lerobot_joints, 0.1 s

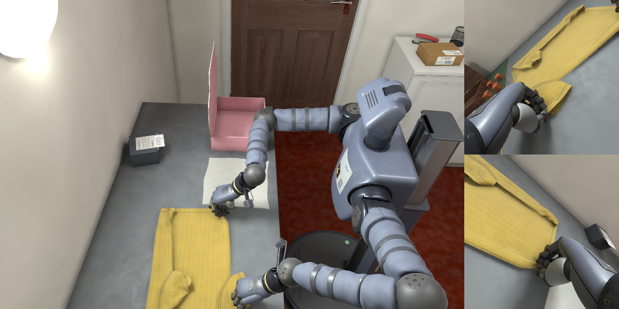R joints 82 5 -86 95 45 -90 84, 522 98 814, 0 1 -100, 100 8 0, 1, tips 16 43 121, 21 58 124, 4 60 124, -12 58 122, -28 60 110. L joints 6 118 -29 133 54 -32 69, 405 396 814, 0 0 -100, -100 -8 0, 2, tips 16 -42 120, 21 -58 123, 4 -60 123, -12 -61 122, -28 -63 109. Torso joints 533. Base. Camera 412 864 1879, 7 -71 -70, -99 -11 1
{"right_j1.pos": 81.9, "right_j2.pos": 5.3, "right_j3.pos": -85.7, "right_j4.pos": 95.5, "right_j5.pos": 45.3, "right_j6.pos": -90.1, "right_j7.pos": 83.5, "right_grip.pos": 1, "right_thumb_x.pos": 16.2, "right_thumb_y.pos": 42.9, "right_thumb_z.pos": 121.2, "right_index_x.pos": 21.0, "right_index_y.pos": 57.6, "right_index_z.pos": 123.7, "right_middle_x.pos": 4.2, "right_middle_y.pos": 59.8, "right_middle_z.pos": 123.6, "right_ring_x.pos": -12.2, "right_ring_y.pos": 58.3, "right_ring_z.pos": 121.7, "right_little_x.pos": -27.8, "right_little_y.pos": 60.4, "right_little_z.pos": 109.5, "left_j1.pos": 6.0, "left_j2.pos": 118.2, "left_j3.pos": -29.4, "left_j4.pos": 133.2, "left_j5.pos": 54.4, "left_j6.pos": -31.7, "left_j7.pos": 69.5, "left_grip.pos": 2, "left_thumb_x.pos": 16.3, "left_thumb_y.pos": -42.4, "left_thumb_z.pos": 120.4, "left_index_x.pos": 21.0, "left_index_y.pos": -58.2, "left_index_z.pos": 123.1, "left_middle_x.pos": 4.1, "left_middle_y.pos": -60.4, "left_middle_z.pos": 123.2, "left_ring_x.pos": -12.4, "left_ring_y.pos": -60.7, "left_ring_z.pos": 121.7, "left_little_x.pos": -27.7, "left_little_y.pos": -62.6, "left_little_z.pos": 109.2, "t1.pos": 533.2, "forward.pos": 0.0, "left.pos": 0.0, "turn_left.pos": 0.0}

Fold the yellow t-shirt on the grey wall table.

{"right_j1.pos": 81.6, "right_j2.pos": 5.2, "right_j3.pos": -85.8, "right_j4.pos": 94.6, "right_j5.pos": 45.3, "right_j6.pos": -89.4, "right_j7.pos": 83.0, "right_grip.pos": 0, "right_thumb_x.pos": 16.2, "right_thumb_y.pos": 48.9, "right_thumb_z.pos": 119.1, "right_index_x.pos": 21.0, "right_index_y.pos": 52.6, "right_index_z.pos": 122.7, "right_middle_x.pos": 4.2, "right_middle_y.pos": 56.8, "right_middle_z.pos": 123.6, "right_ring_x.pos": -12.2, "right_ring_y.pos": 56.2, "right_ring_z.pos": 121.7, "right_little_x.pos": -27.7, "right_little_y.pos": 58.7, "right_little_z.pos": 109.5, "left_j1.pos": 4.9, "left_j2.pos": 117.6, "left_j3.pos": -28.2, "left_j4.pos": 132.5, "left_j5.pos": 54.8, "left_j6.pos": -32.1, "left_j7.pos": 69.0, "left_grip.pos": 0, "left_thumb_x.pos": 16.4, "left_thumb_y.pos": -46.7, "left_thumb_z.pos": 120.1, "left_index_x.pos": 21.0, "left_index_y.pos": -55.8, "left_index_z.pos": 123.1, "left_middle_x.pos": 4.1, "left_middle_y.pos": -60.0, "left_middle_z.pos": 124.2, "left_ring_x.pos": -12.5, "left_ring_y.pos": -59.2, "left_ring_z.pos": 121.7, "left_little_x.pos": -27.7, "left_little_y.pos": -61.0, "left_little_z.pos": 109.2, "t1.pos": 532.8, "forward.pos": 0.2, "left.pos": 0.0, "turn_left.pos": 0.0}
